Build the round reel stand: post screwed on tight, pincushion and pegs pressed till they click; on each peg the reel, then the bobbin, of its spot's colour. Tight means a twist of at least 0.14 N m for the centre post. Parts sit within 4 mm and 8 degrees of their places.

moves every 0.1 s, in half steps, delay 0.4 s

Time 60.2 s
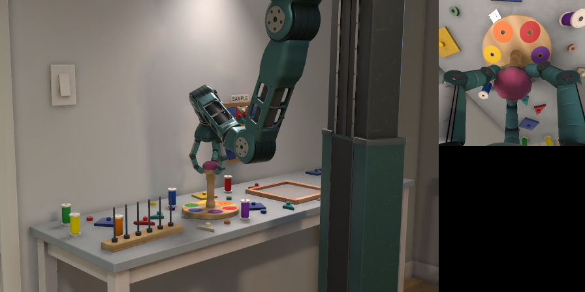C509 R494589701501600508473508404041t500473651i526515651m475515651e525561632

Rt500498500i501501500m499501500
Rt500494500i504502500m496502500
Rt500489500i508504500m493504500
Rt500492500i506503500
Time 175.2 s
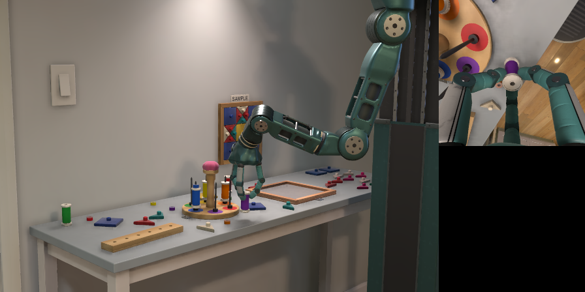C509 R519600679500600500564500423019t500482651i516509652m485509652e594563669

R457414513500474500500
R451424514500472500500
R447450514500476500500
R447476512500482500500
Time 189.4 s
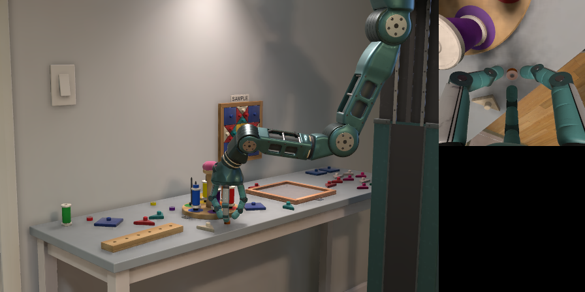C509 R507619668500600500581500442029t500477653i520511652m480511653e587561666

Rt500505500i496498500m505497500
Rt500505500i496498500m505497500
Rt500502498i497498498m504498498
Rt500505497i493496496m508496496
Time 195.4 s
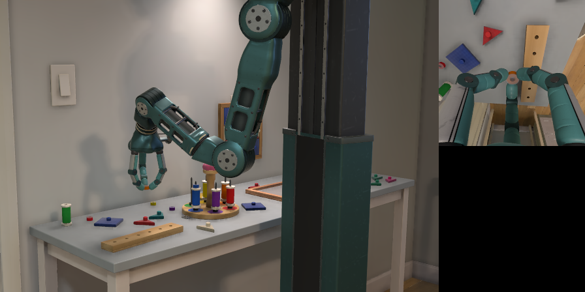C509 R454588651499600500528500404015t500485652i515508652m487508652e511565612

R566472574499534498500
R565474576499534498500
R567476576502534499500
R567480576502532499500
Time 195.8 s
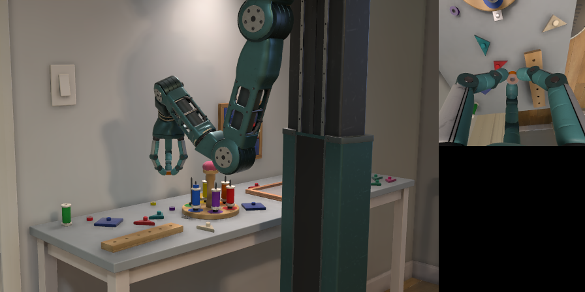C509 R468581668499600500503500400015t500485652i515508652m487508652e511564618

R567484577502534499500
R567490577501534497500
R565498578501534497500
R561512578502532499500
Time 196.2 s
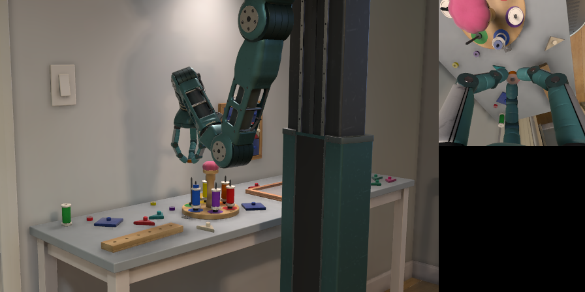C509 R483576684499600500478500403015t500485652i515509652m487508652e510561629

R557528573502528499500
R542542555502522499500
R524548536502514499500
R509542518
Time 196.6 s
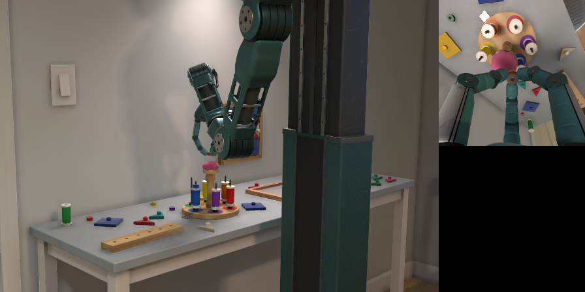C509 R497575701500600500454500411015t500485652i515509652m487508652e512557640

R502530506
R500516500
hold
hold
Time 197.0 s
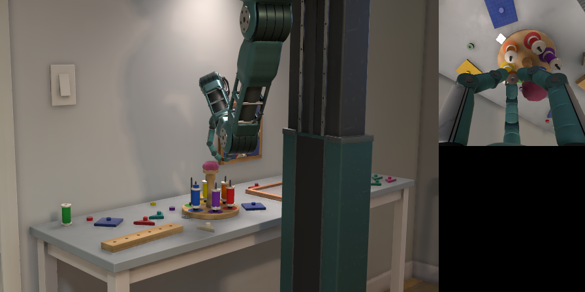C509 R505582712500600500442500419015t500485652i515509652m487508652e515557642

hold
R499510498501502502500
R500522496
R502528495
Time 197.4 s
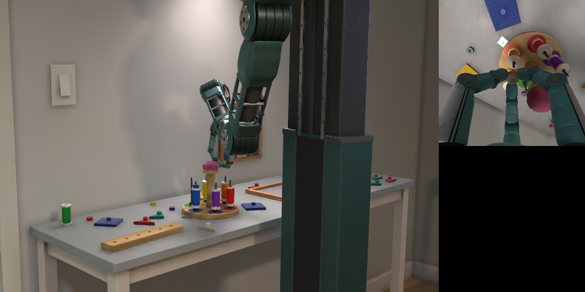C509 R505587712500600501442501419015t500485652i515509652m487508652e515557641

R501530497t500506498i493495497m508496496
R500528500t500502499i498498499m503498499
R498528501t500499500i501500500m499500500
R498526501t500499500i501501500
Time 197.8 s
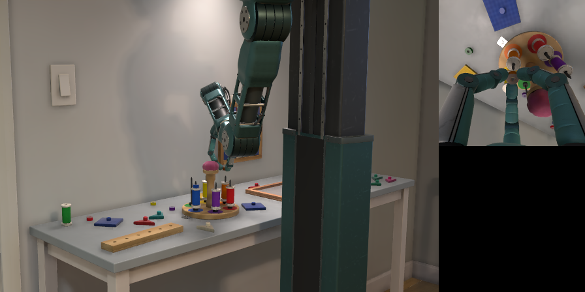C509 R506590712499600501441500419015t500485652i515509652m487508652e516558639

R498520501t500498500i501501500m499501500
R497510499t500498500i502501500m498501500
Rt500497500i503501500m497502500
R500500500t500497500i502501500
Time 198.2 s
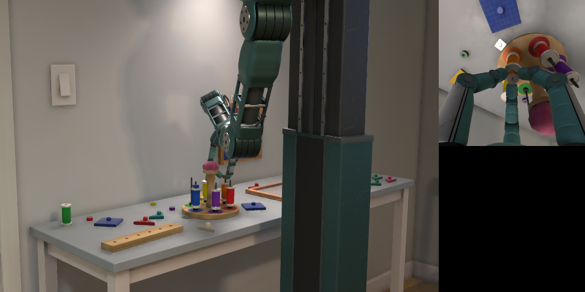C509 R505597712499600501441500419018t500483653i516509652m485508653e517559638

Rm498501500
R500498500
R500488500t500499500m499501500
R499474503500498500500
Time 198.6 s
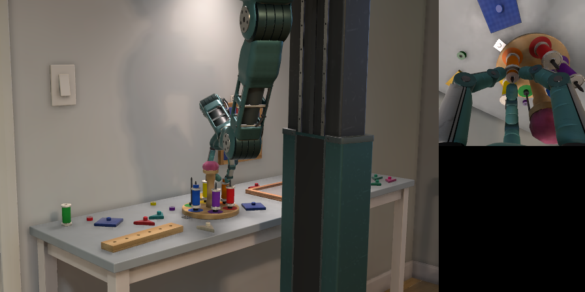C509 R505598712499600501441501419024t500480653i519511652m483510653e517559637

R492460514500494500500
R481450522500490500500t500497500i502501500m498501500
R457442529501480497500t500494500i505503500m495503500
R434440529501472497500
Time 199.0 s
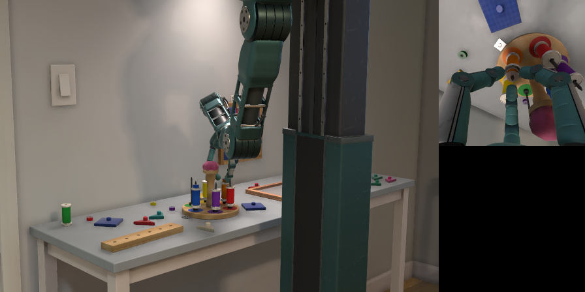C509 R505595712499600501442501419026t500479653i519511652m482511653e516559638

R418450514502468499500
R409464496502466499500
R405478480502464499500
R403490468502464499500
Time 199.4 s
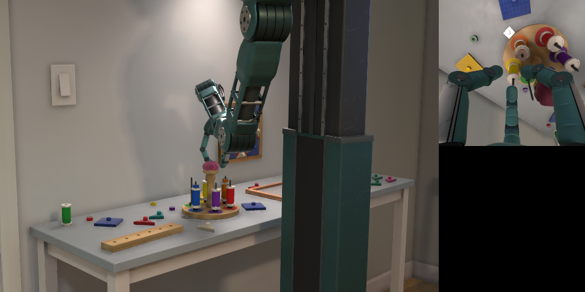C509 R496583718500600502453502412035t500474653i522513652m478513653e511554646

R406500458502464499500
R406506454502466499500
R408512449500468500500
R410514446501468502500
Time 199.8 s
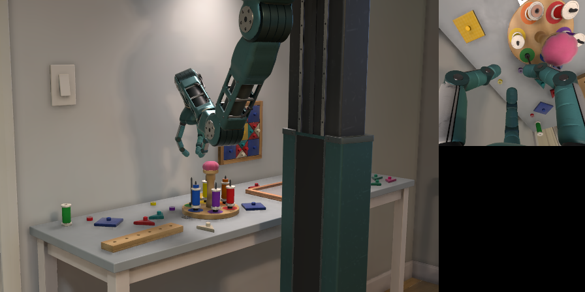C509 R476578714500600503478503402038t500473653i524514652m477514653e503552645

R413518445501466502500
R415520444500468500500
R414522442500468500500
R414522442503468501500
